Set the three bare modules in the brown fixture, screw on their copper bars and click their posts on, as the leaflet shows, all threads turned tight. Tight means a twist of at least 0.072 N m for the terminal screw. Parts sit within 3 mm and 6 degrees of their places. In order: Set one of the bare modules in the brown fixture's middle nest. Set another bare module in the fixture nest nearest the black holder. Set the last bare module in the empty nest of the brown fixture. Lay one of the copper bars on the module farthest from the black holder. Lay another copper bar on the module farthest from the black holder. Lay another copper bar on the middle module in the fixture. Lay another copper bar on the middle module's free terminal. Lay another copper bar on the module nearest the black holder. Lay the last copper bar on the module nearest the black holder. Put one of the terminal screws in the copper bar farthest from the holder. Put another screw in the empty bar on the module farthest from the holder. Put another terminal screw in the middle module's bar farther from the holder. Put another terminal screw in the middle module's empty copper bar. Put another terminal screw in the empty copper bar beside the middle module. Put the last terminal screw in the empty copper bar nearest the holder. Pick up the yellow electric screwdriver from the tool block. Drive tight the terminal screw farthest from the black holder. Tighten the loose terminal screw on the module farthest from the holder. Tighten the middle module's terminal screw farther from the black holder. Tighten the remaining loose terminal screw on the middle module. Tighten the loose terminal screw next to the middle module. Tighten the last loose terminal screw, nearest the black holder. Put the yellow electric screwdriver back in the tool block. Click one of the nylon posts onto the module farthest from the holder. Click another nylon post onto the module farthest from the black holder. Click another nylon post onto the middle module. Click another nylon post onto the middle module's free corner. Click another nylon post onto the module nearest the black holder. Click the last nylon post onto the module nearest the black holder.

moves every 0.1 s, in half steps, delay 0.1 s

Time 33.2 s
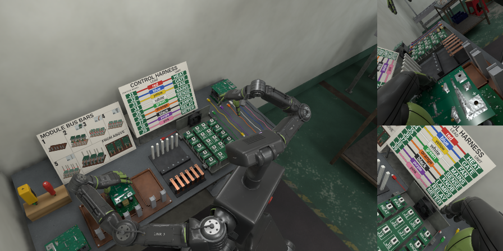C551 R568762491500600500419500558096t515488623i521606624m504606625r487607622l472604602e654752477 L435805396518598506419519444096t515509624i521390622m504396626r487394622l472395601e459765334

L507522496502500501500e500508492
L507520496e500504492
L505516497
L504514499
L502514500
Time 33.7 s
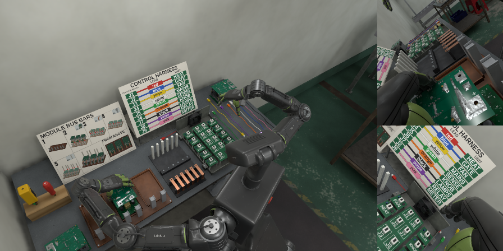C551 R568762491500600500419500558096t515488623i521606624m504606625r487607622l472604602e654752477 L436812395518598507419519444096t515509623i520390622m503396626r487394622l472395601e459768331

L500510498
L500510498
L500502498
L499500496500500502500
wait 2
L500504498t499479504i500512504m501512501r500507502
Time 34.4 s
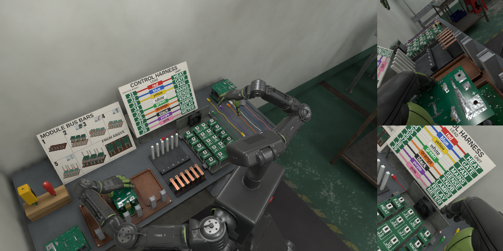C551 R568762491500600500419500558096t515488623i521606624m504606625r487607622l472604602e654752477 L436814395518598507419519445096t515509623i520390622m504396626r487393622l472395601e459769332

Lt501500500i500501500m500501500r500500501
Lt500502500i500498499m500498500r500498499l500498499
Lt500502499i500497497m500496498r500496498l500495497
Lt499506497i500493494m500491494r500490494l500491493
Lt499509495i500493495m500490494r500491494l500495496
Lt500507496i500496498m500494497r500496496l500499500
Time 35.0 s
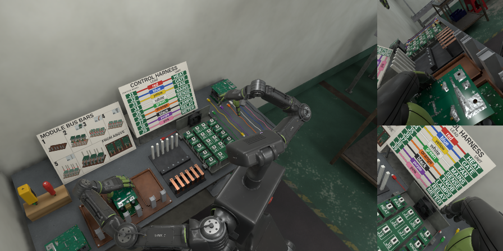C551 R568762491500600500419500558096t515488623i521606624m504606625r487607622l472604602e654752477 L436815395517598507419518444096t515516621i521384618m504389622r487385618l472388597e460769332

Lt500502498i500504503m500499500r500503501
Lt500499500i500507504
hold
L501498498t500499501
hold
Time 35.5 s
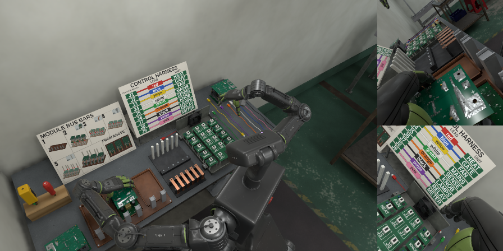C551 R568762491500600500419500558096t515488623i521606624m504606625r487607622l472604602e654752477 L436815395517598507419518444096t515520618i521387620m503386621r487386618l472389597e460769332

hold
L501488498t500502499i501498499m501498499r500498498l500498499
L501474498
L501448498
L499424496t500502498i500495496m500495496r500494496l500495496
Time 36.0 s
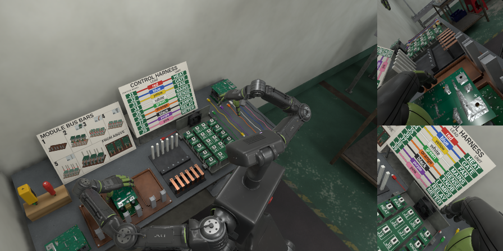C551 R568762491500600500419500558096t515488623i521606624m504606625r487607622l472604602e654752477 L436810395517598507419518444096t515521618i521385619m504384620r487385616l472388597e459767331

L493410489500494500500t500506497i500495496m500495496l500495496
L490412482500486500500
L480440468500476500500t498504498l499497497e496472458
L471476457500466500500t500501499
L466496453500462500500
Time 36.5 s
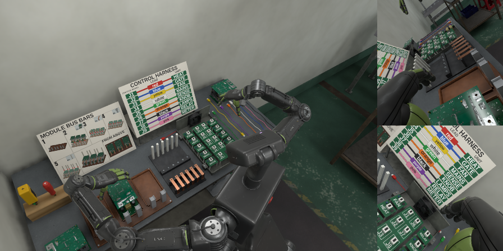C551 R568762491500600500419500558096t515488623i521606624m504606625r487607622l472604602e654752477 L432793391516598509427518434096t514527615i521380615m504379616r487379613l472383592e458761326

L467504455500462500500t501500499
L467506455500462500500
L467506455500462502500
L468504454499462502500
L468506454499462502500
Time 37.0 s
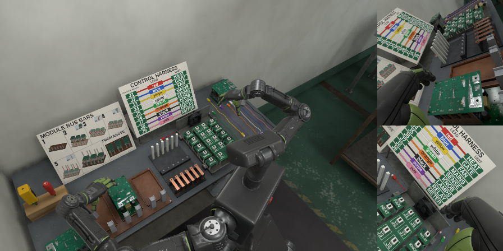C551 R568762491500600500419500558096t515488623i521606624m504606625r487607622l472604602e654752477 L422794378510599514458517411096t515526614i521380615m504379616r487379613l472382591e461762306

L469506456500462502500
L469504456500462500500
L469504456500464500500e520492454
L467506456500464502500e520492456
L467504456500462502500e521494458
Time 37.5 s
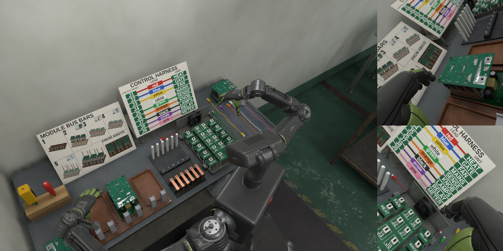C551 R568762491500600500419500558096t515488623i521606624m504606625r487607622l472604602e654752477 L414796367505599516488516402096t515526614i521380615m504379616r487379613l472382591e465761296

L469506456500462502500e521496460
L469504456499462502500e518490465
L469504458498464500500
L467506458500462502500
L469506458500462502500
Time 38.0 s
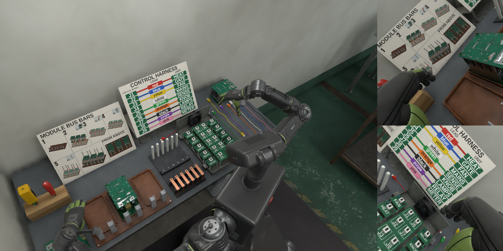C551 R568762491500600500419500558096t515488623i521606624m504606625r487607622l472604602e654752477 L404798356498599516523516404096t515526614i521380615m504379616r487379613l472382591e471759286

L469504456500462502500
L467504456500464502500
L470506460498466500500
L473504465498468500500
L480502476500476502500
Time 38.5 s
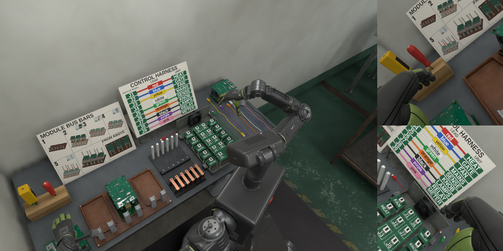C551 R568762491500600500419500558096t515488623i521606624m504606625r487607622l472604602e654752477 L395800344492599514554516417096t515526614i521380615m504379616r487379613l472382591e475758280

L488500484500486502500
hold
L500498498498498500500
hold
L502498500500500500500
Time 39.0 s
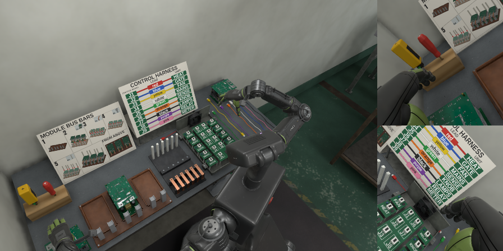C551 R568762491500600500419500558096t515488623i521606624m504606625r487607622l472604602e654752477 L393800341490599513562516423096t515526614i521380615m504379616r487379613l472382591e476757279

hold
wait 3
L500498502
L501500504
hold
hold
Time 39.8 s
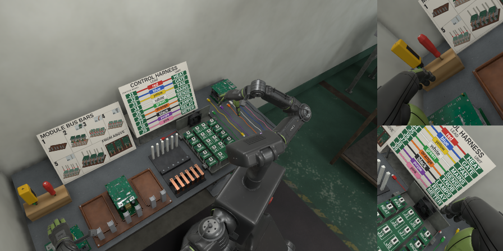C551 R568762491500600500419500558096t515488623i521606624m504606625r487607622l472604602e654752477 L393800341490599513562516423096t515526614i521380615m504379616r487379613l472382591e476757279

hold
L499508494
L495520489
L490536486
L489546486
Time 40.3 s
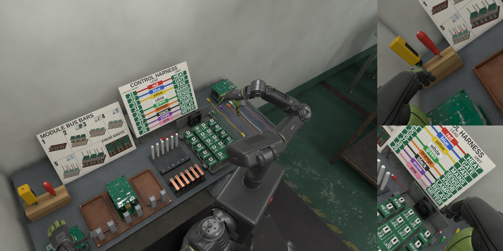C551 R568762491500600500419500558096t515488623i521606624m504606625r487607622l472604602e654752477 L392805339490599513562516423096t515526614i521380615m504379616r487379613l472382591e476758279

L494552491
L499550496
L501540498
L502528500
L500514500
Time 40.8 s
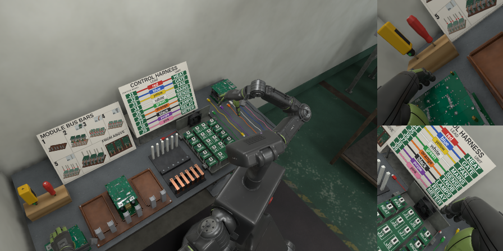C551 R568762491500600500419500558096t515488623i521606624m504606625r487607622l472604602e654752477 L391816338490599513562516423096t515526614i521380615m504379616r487379613l472382591e475761280

hold
hold
L502498501
Lt500497502i500503503m500505504r500504503l500503503
Lt500495504
Lt500496503i500504503r500504503l500503503
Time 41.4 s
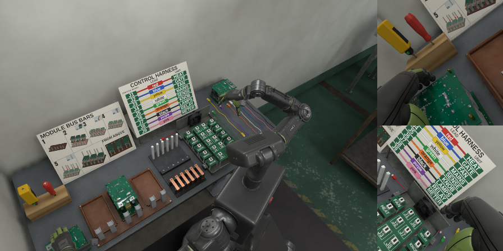C551 R568762491500600500419500558096t515488623i521606624m504606625r487607622l472604602e654752477 L391818338490599513562516423096t515526615i521380615m504380617r487380613l472383592e475762280

Lt500497502i500506504m500506504r500505503l500504504
Li500506503m500506503r500505503l500505504
Lt500498500i500505503m500506503r500504503l500505504
Lt500497501i500504502m500506503r500504503l500507505
Lt500497502i500499500r500504503l500508505
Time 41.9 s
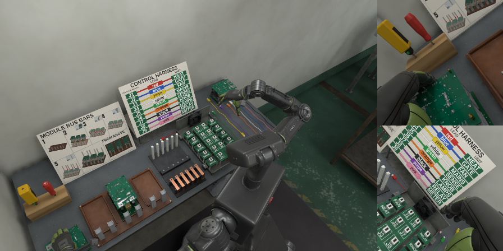C551 R568762491500600500419500558096t515488623i521606624m504606625r487607622l472604602e654752477 L391818338490599513562516423096t515521618i521387620m504389623r487387618l472391599e475762280

Lt500497502m500505501r500506503
Lt500497502m500505500r500506502
Lt500495503r500502500l500505502
Lm500499501l500505502
Lt501495503m500498501l500505503
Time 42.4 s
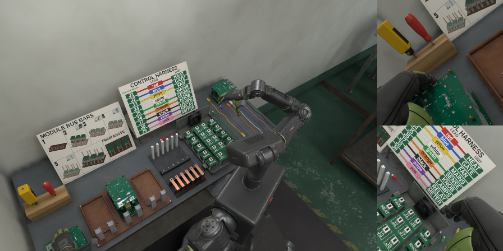C551 R568762491500600500419500558096t515488623i521606624m504606625r487607622l472604602e654752477 L391818338490599513561517423096t515516621i521387620m504395625r487393621l472400604e475762281

Lt501483504i499510504m500507501l499497499
Lt501466505i499519506m500514501r501503501l499497499
Lt502451502i499526506m500518500r501506502
hold
Lt501461500i499526506m500520501r500510503
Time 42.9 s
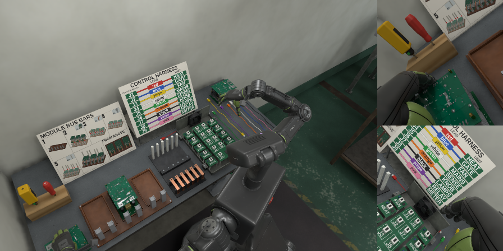C551 R568761491500600500419500558096t515488623i521606624m504606625r487607622l472604602e654752477 L391817338490599513561517423096t515507624i521388621m504394625r487390620l472400604e475762280

Lm500520501
Lt500461500r500509502
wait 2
L502498500i500524505r501511503
L500494500
L500488500
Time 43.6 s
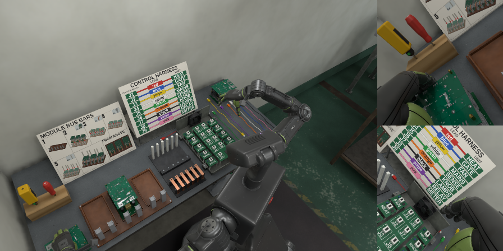C551 R568762491500600500419500558096t515488623i521606624m504606625r487607622l472604602e654752477 L391817338489599513561517423096t515507623i521391622m504395625r487393621l472400605e475762280

L502484500
L502480500t499461500i500522505r500509502
L502478500
hold
hold
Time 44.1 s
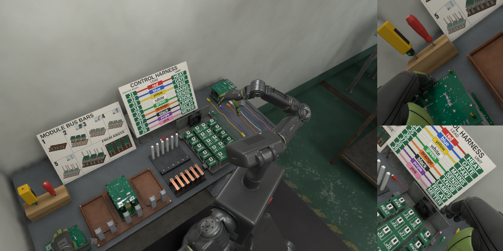C551 R568761491500600500419500558096t515488623i521606624m504606625r487607622l472604602e654752477 L391816338490599513562516423096t517507624i521390622m504395626r487393621l472401605e475761280

L502484500t496462500i500524505r501509502
L502486500
L502486500m501518500r501509502
L504480501
L502464501
